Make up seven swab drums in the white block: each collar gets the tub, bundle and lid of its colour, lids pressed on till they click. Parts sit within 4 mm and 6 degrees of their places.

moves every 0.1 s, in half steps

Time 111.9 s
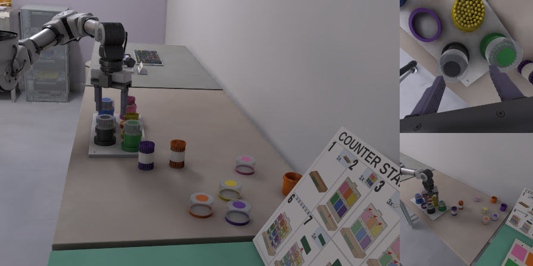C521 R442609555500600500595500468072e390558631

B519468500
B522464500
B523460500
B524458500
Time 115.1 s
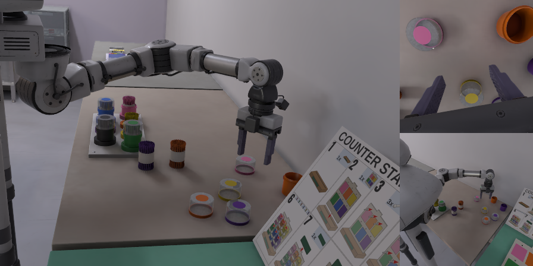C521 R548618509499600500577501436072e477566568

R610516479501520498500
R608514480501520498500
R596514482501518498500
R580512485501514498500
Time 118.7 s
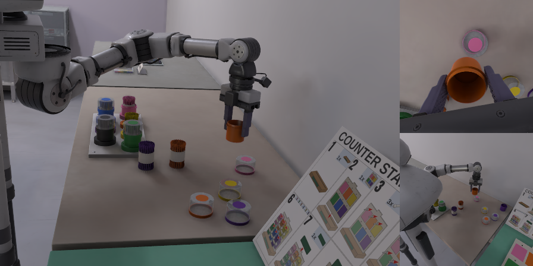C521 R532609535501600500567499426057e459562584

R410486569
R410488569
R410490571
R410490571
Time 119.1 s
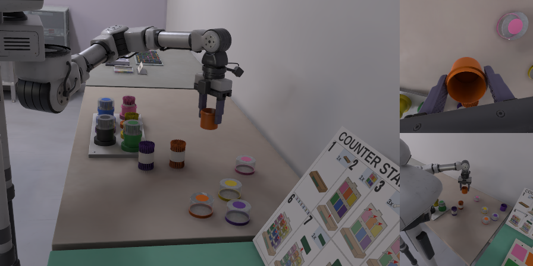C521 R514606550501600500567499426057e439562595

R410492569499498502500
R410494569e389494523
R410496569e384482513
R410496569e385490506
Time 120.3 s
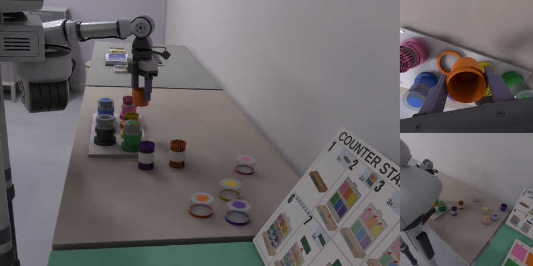C521 R458608593500600500568500427057e370564593

R437548549500498500500
R458556533
R481548516
R494534504
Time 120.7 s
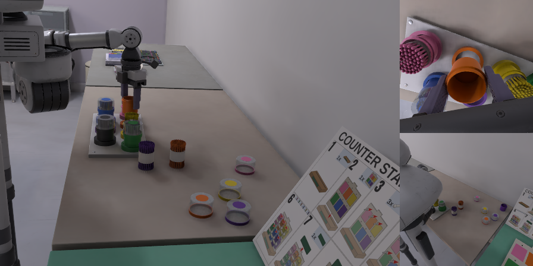C521 R450618599501600500569499428057e361572589

R500520500
hold
hold
hold
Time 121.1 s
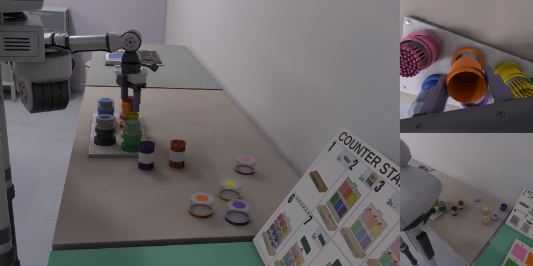C521 R450620599500600500569500428057e361574589

R503520497
R504542495
R503548497
R500540500
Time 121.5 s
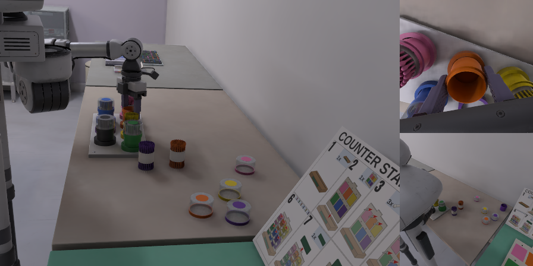C521 R451627598500600500569500428057e361577589

R500528500
R500516500500500500515
hold
hold
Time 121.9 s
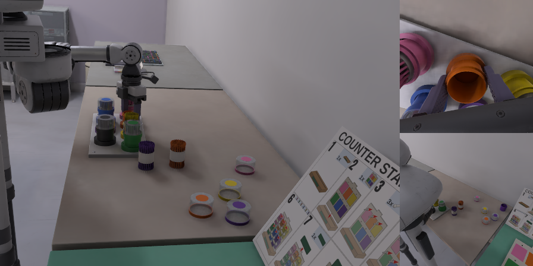C521 R451630598500600500569500428057e361579589

hold
hold
hold
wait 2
R500468500
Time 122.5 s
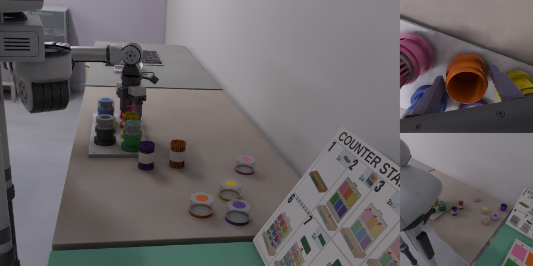C521 R451630598500600500569500428072e361579589

R501434498500500500487
R505412491
R514412480
R533442452
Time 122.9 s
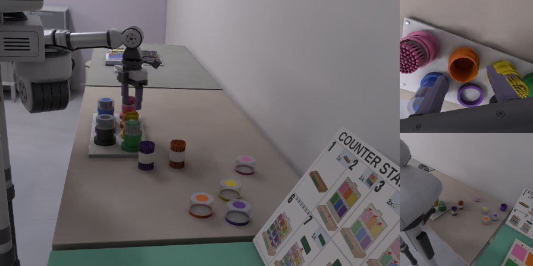C521 R452614597500600500569500428059e362570589

R551478425
R561500412
R561502410
R562500408
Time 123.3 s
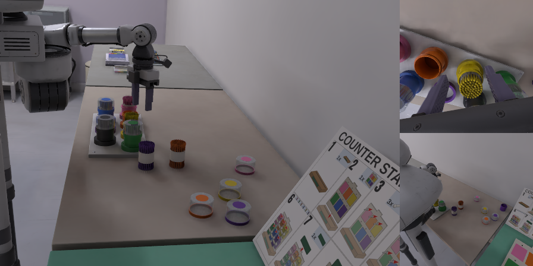C521 R463612580500600500569500428059e375565595

R562500408
R561502410
R561504410e598470513
R561504410
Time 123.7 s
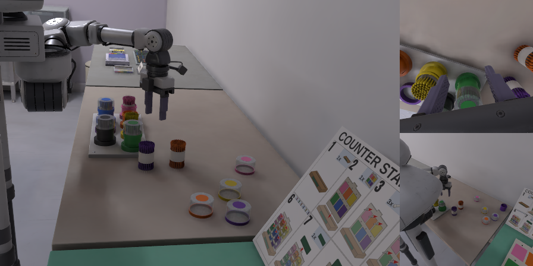C521 R476612561500600500569500428059e394560599

R561504410
R561506410
R558510413
R550512423
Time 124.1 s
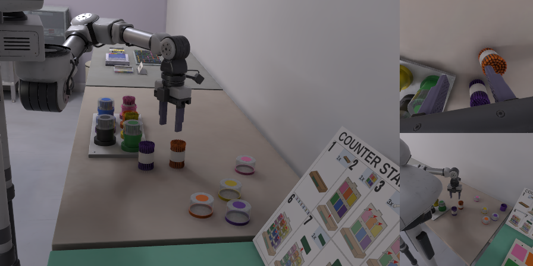C521 R489614542500600500569500428059e418555598

R540514438
R524510464
R509504486
hold
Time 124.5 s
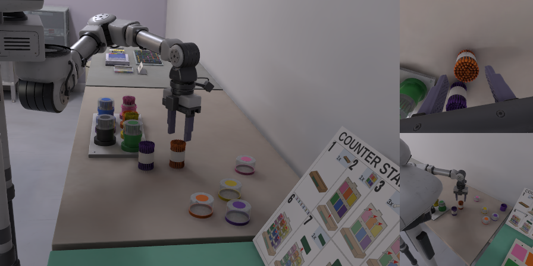C521 R494616533500600500569500428059e428554596

hold
hold
R499526502
R499550502
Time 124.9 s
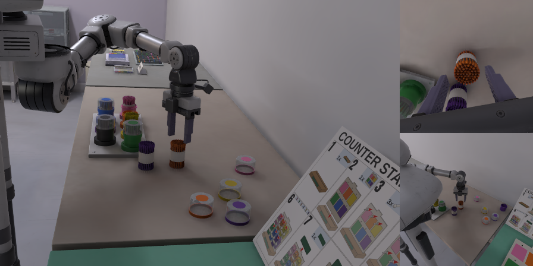C521 R494619533500600500569500428059e428555596

R500552500
R500536500
R500518500
hold
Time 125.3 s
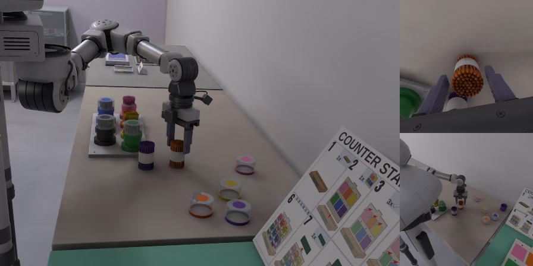C521 R494625534500600500569500428059e430558597

hold
R500500500500500500484
hold
hold
hold
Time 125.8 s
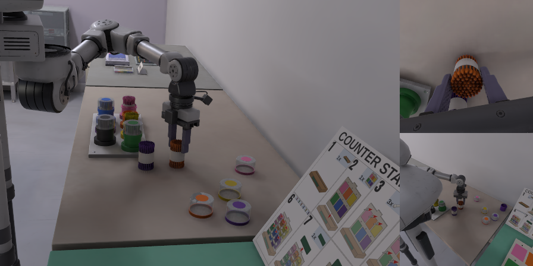C521 R494626534500600500569500428044e430558597

hold
hold
R497466503
R491430512
R477412534
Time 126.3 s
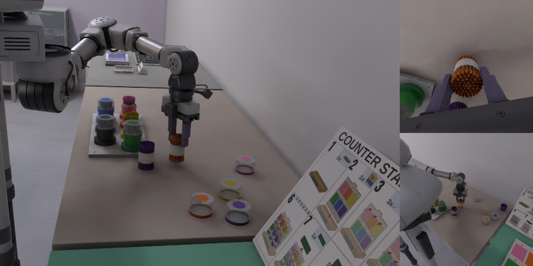C521 R494619534500600500569500428044e427556597

R461416558
R450428577
R443442585
R439456590e393508501
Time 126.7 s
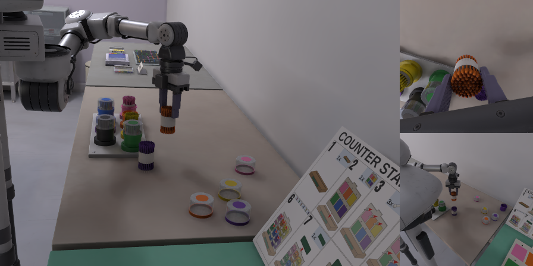C521 R484603549501600500569500428044e408553598

R437466594e394516497
R437476596e400522493
R436482598e403518485
R434490597e402498472
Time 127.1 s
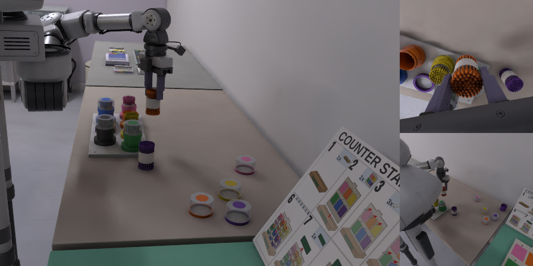C521 R471597569501600500569499428044e386557596

R433496599e409498468
R433500599e417494465
R437506596e428494465
R443514585502500501500e447502472
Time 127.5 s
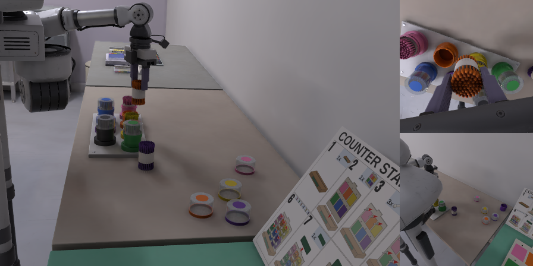C521 R457597589500600499569499428044e368556589

R453522568e459518483
R475528540
R491528514
R499518502
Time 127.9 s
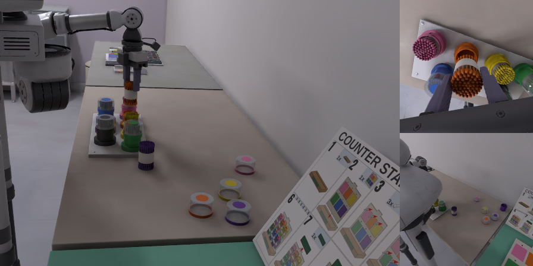C521 R451602599500600500569500427044e362560587

R501508498
hold
hold
hold
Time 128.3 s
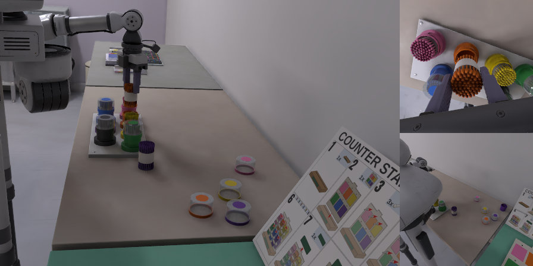C521 R451604598500600500569500428044e362561587

R501518503
R501536503
R499550502
R500552500
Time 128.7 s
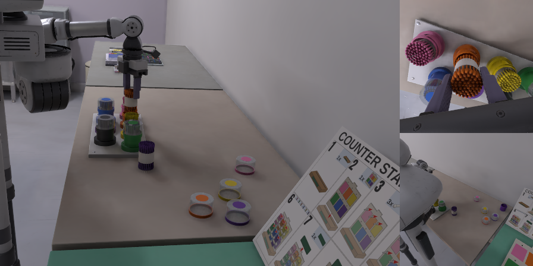C521 R451610599500600500569500428044e362564588

R500558500
R500558500
R498542499
R500520500500500500515
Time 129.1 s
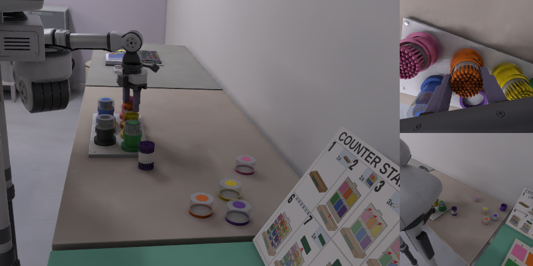C521 R451621599500600500569500428044e361569588

R500506500
hold
hold
hold
hold
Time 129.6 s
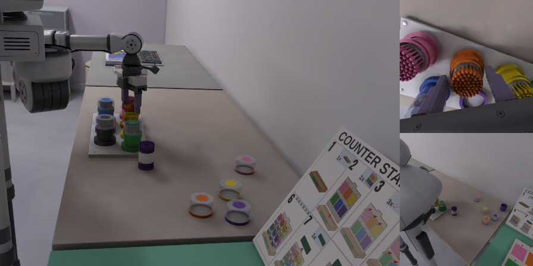C521 R451622599500600500569500428059e361570588

R503468497
R512438492500500500513
R543440469
R574462449
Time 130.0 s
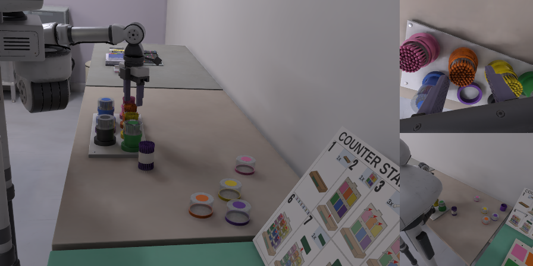C521 R455612596500600500569500428059e365565590

R594480437
R595488435
R595494433e602470525
R595498433
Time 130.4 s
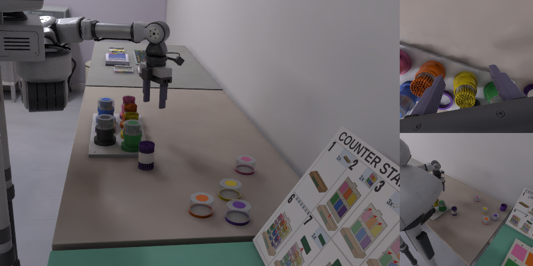C521 R474609583500600500569500428072e385559596

R595500433
R595502435
R595504435
R595506435
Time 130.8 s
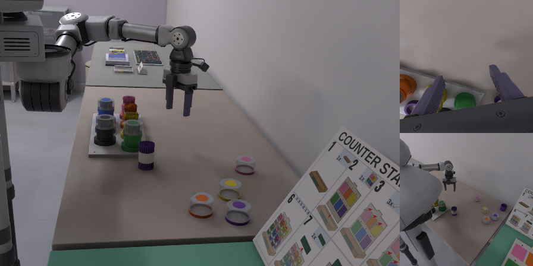C521 R494610569500600500569500428072e408555599

R595508435
R595510435
R595512435
R595514435
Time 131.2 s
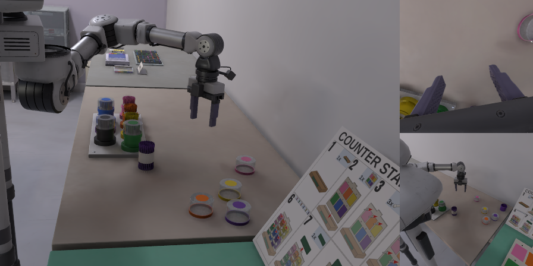C521 R514612555500600500569500428072e432555595

R593518434
R592524436
R591530438
R586536440
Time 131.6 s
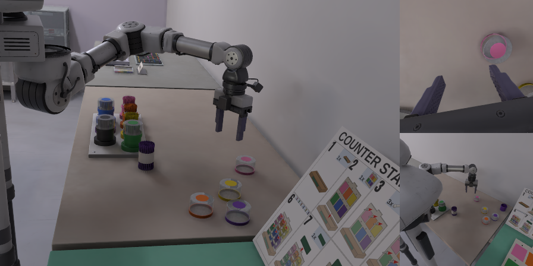C521 R533616542500600500569500428072e454557586

R571544452
R551548466
R528534483
R508514495500500500500
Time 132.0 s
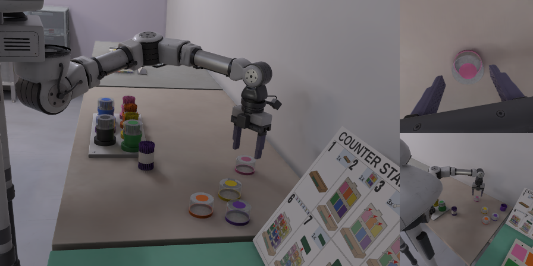C521 R545625534500600500569500428072e466563579

R500500500
hold
R500504500
R500530500
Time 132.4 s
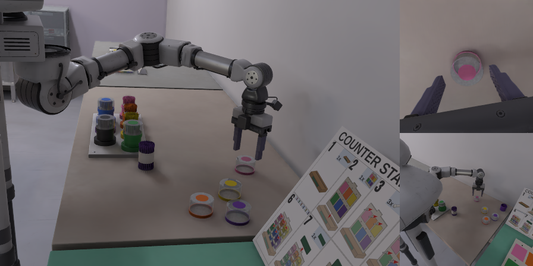C521 R545626534500600500569500428072e466563579

R499556497
R499558497
R501540498
R499520502
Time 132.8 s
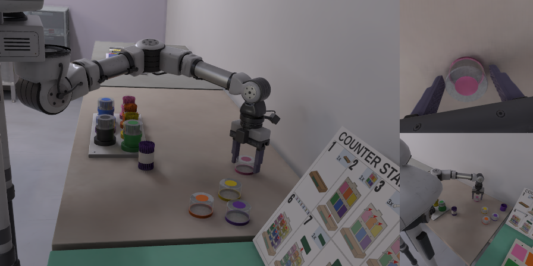C521 R545636533500600500569500428072e467568579

hold
hold
R500498500500500500483
hold
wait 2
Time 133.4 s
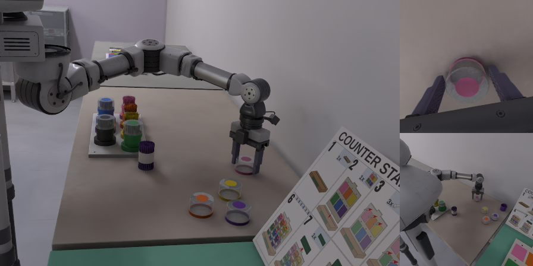C521 R545636533500600500569500428063e467568579

hold
hold
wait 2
R497468503
R490436511
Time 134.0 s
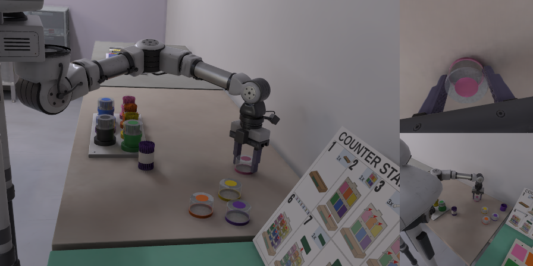C521 R544634534499600500569500428057e467567580

R471420527
R449424545
R433436559500498500500
R427446565
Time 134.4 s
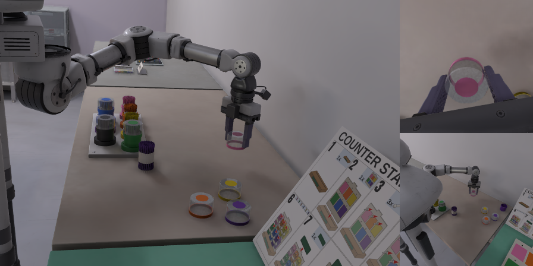C521 R535619542500600500569500428057e455559586

R424456568
R423462570500498500500e408474536
R420468571
R420472573499498502500
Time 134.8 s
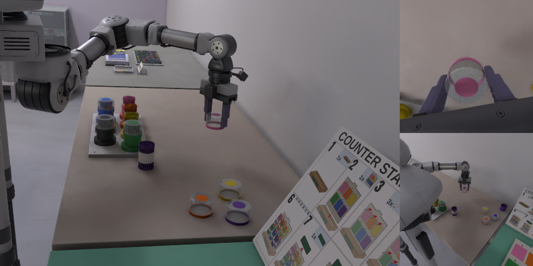C521 R519610556501600500570500429057e436554594

R419478574
R417482574499498502500
R417484574
R417486574500498500500
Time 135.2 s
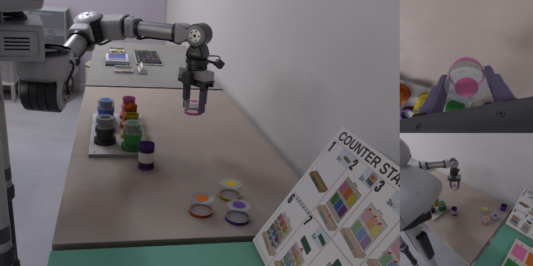C521 R502606572500600500571500430057e415553598

R417490574
R417492574
R416492576502498501500
R416496576e411504486
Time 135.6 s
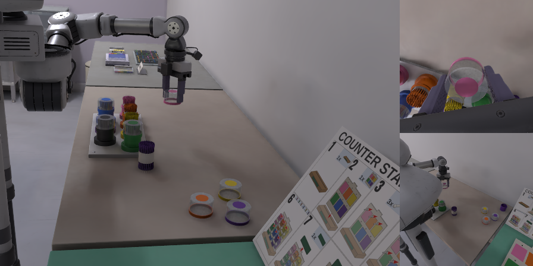C521 R484604587500600500572500430057e394556598

R417498574
R417500574499498502500
R417502574
R417504574500498500500
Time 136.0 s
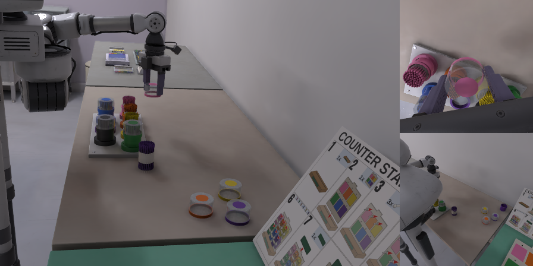C521 R467604603500600500572500431057e377558594

R416506576
R417508574502498501500
R428514563
R443518551
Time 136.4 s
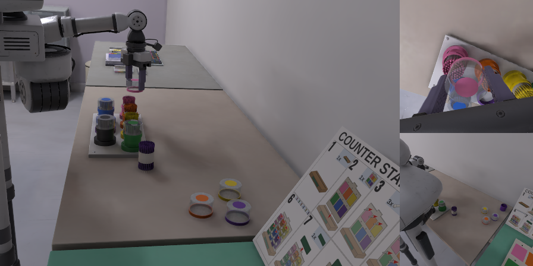C521 R450606618500600500573500432057e365563589

R467522531499498502500
R488526510
R500520500
hold
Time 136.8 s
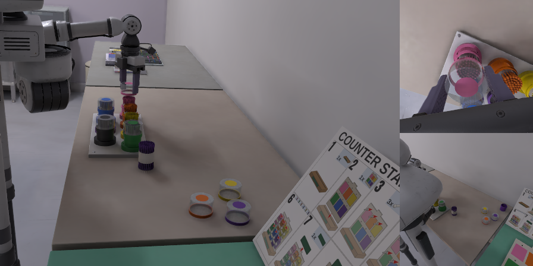C521 R446610622500600500574500433057e363566589

hold
hold
R501512496
R504526495500502500492
R503538497500516500500
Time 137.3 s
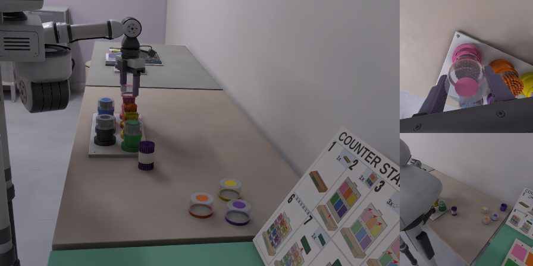C521 R446613621500600500574500432057e362567589

R501544498500526500500
R500538500500506500500
R500526500501478498500
R500514500500464500500
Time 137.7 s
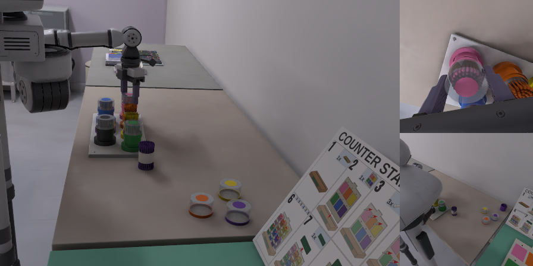C521 R447621621500600500572500430057e362571589

R498508499500466500500
R500508500500492500500
R500514500500518500500
R500524500500522500500
